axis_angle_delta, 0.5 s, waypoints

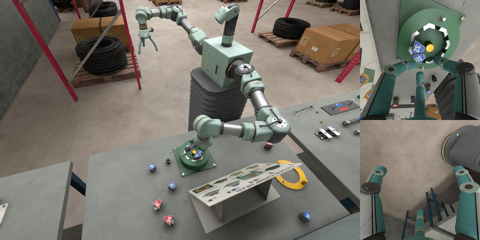R 385 -520 1153, 0 0 -100, 0 100 0, 142, tips 0 -82 147, 71 41 147, -71 41 147. L 389 394 975, -13 -14 -98, 62 -79 3, 35, tips 0 41 147, 15 -9 147, -15 -9 147. Base. Camera 694 776 1702, -29 -62 -73, -91 42 0

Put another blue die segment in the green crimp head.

right position: -0.1 0.0 0.0; rotation: -0.19 -0.98 -0.05 0.1
left position: -15.4 7.5 3.7; rotation: 0.82 -0.48 -0.30 9.0; gripper: 3.4; thumb: 0.0 0.0 0.0; index: -0.1 0.0 0.1; middle: 0.1 0.0 0.0
base: 0.0 0.0 0.0
